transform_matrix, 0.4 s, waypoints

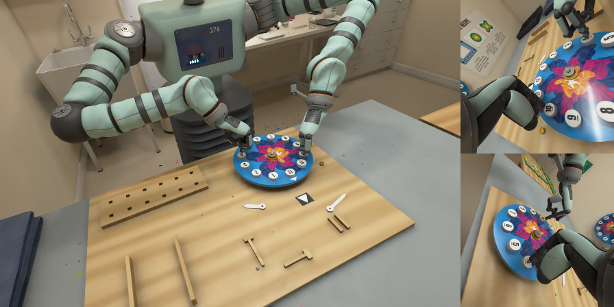R 418 -36 64, 0 0 -100, 64 77 0, 0, tips 18 37 68, 15 40 104, 5 36 63. L 509 110 63, 0 0 -100, -65 76 0, 0, tips 18 -37 68, 15 -41 105, 5 -37 63. Base. Camera 915 -239 480, -74 25 -62, 40 91 -10
right matrix: -0.766 0.642 -0.001 0.418 0.642 0.766 0.004 -0.036 0.003 0.002 -1.000 0.064; gripper: 0.000; thumb: 0.018 0.037 0.068; index: 0.015 0.040 0.104; middle: 0.005 0.036 0.063
left matrix: -0.761 -0.649 -0.003 0.509 -0.649 0.761 0.000 0.110 0.003 0.002 -1.000 0.063; gripper: 0.000; thumb: 0.018 -0.037 0.068; index: 0.015 -0.041 0.105; middle: 0.005 -0.037 0.063
base: 0.000 0.000 0.000

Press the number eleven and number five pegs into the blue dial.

right matrix: -0.767 0.642 0.001 0.391 0.642 0.767 0.002 -0.010 0.001 0.002 -1.000 0.073; index: 0.014 0.041 0.104; middle: 0.005 0.037 0.063
left matrix: -0.761 -0.649 0.000 0.534 -0.649 0.761 0.000 0.083 0.000 0.000 -1.000 0.073; index: 0.014 -0.041 0.105
